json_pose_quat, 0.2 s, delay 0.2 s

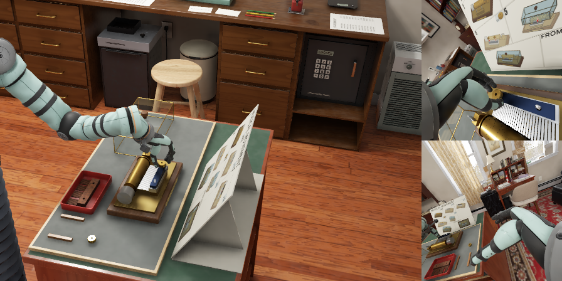R 411 -136 1079, -5 91 -41, 99 0 -10, 81, tips 13 -10 103, 18 89 104, 3 90 105. L 491 466 904, 2 -2 -100, -26 -96 1, 27, tips 13 -19 104, 18 -59 105, 3 -59 105. Base. Camera 1328 -486 1894, -46 67 -58, 81 59 4
{"right": {"position": [0.411, -0.136, 1.079], "rotation": [0.413, -0.612, -0.576, -0.351], "gripper": 0.081, "thumb": [0.013, -0.010, 0.103], "index": [0.018, 0.089, 0.104], "middle": [0.003, 0.090, 0.105]}, "left": {"position": [0.491, 0.466, 0.904], "rotation": [0.007, 0.991, -0.133, 0.010], "gripper": 0.027, "thumb": [0.013, -0.019, 0.104], "index": [0.018, -0.059, 0.105], "middle": [0.003, -0.059, 0.105]}, "base": [0.000, 0.000, 0.000]}

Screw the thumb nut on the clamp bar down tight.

{"right": {"position": [0.412, -0.136, 1.079]}, "left": {"position": [0.492, 0.464, 0.900], "rotation": [0.000, 0.976, 0.218, 0.003], "gripper": 0.028, "thumb": [0.014, -0.019, 0.104]}}
